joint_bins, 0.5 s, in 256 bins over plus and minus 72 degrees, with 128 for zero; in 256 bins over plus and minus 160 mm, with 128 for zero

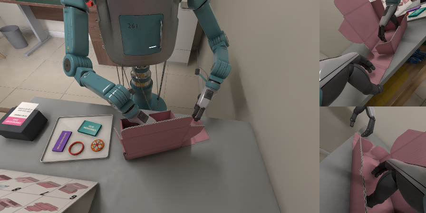R joints 41 16 -41 83 42 -62 -18, 535 -54 756, 2 0 -100, 60 80 1, 74, tips 9 1 123, 20 91 125, 3 90 124. L joints 26 39 -30 104 51 -58 1, 485 187 775, -6 -16 -98, -85 53 -4, 52, tips 15 -13 124, 21 -80 126, 4 -81 125. Torso joints 273. Base. Camera 854 -110 1333, -61 19 -77, 24 97 5

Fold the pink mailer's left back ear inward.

126 128 132 134 114 125 148 191 128 128 128 128 128 128 128 128 128 150 110 119 107 103 113 142 138 128 128 128 128 128 128 128 128 128 128 128 128 128
